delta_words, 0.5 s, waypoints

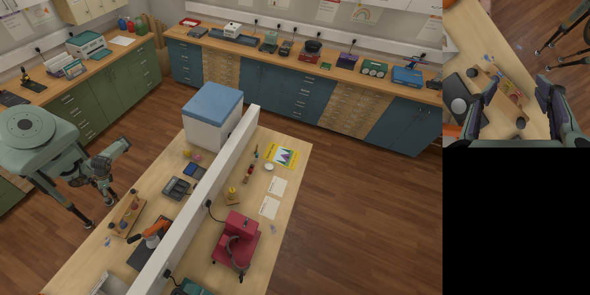R -649 1133 600, -23 96 -18, -47 5 88, 72. Base. Camera 1384, 1 77 64, 100 -1 0

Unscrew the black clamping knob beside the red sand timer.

R right 109 down 48 away 66 tipaway 7 cw 19 tipright 14 close 31 B500500500
